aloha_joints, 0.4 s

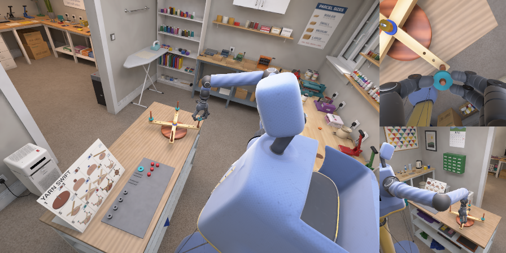R joints 117 70 -131 106 -73 4 -126, 647 -582 179, 0 0 -100, -35 -94 1, 31, tips 0 -29 158, 15 25 160, -15 25 160. Torso joints 843. Base. Camera 89 475 1093, 40 -65 -65, -78 -61 13
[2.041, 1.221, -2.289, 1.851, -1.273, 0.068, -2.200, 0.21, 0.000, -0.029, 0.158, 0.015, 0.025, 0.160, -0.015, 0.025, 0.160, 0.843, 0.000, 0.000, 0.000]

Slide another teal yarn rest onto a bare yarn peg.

[1.940, 1.219, -2.246, 1.830, -1.231, 0.032, -2.209, 0.11, 0.000, -0.026, 0.158, 0.015, 0.021, 0.158, -0.015, 0.020, 0.158, 0.843, 0.000, 0.000, 0.000]
